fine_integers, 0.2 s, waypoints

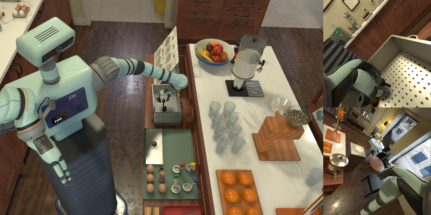R 431 -181 736, 0 0 -100, 100 0 0, 81, tips 13 -10 103, 18 89 104, 3 90 105. L 2 631 107, 0 4 -100, 62 78 3, 31, tips 13 -18 105, 18 -61 106, 3 -61 105. Base. Camera 880 -260 1420, -47 47 -74, 66 75 5
43089,-18115,73626,22215,22213,8,8060,1260,-1035,10330,1784,8898,10428,338,8962,10528,206,63058,10722,-10238,-29537,-524,3069,1274,-1754,10459,1817,-6086,10550,311,-6080,10523,0,0,0

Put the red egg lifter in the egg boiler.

43099,-18116,73629,22216,22213,21,8060,1258,-1031,10331,1784,8896,10429,337,8960,10529,224,63065,11371,-10243,-29539,-524,3104,1292,-1687,10460,1813,-6095,10548,315,-6015,10519,8,-5,-3
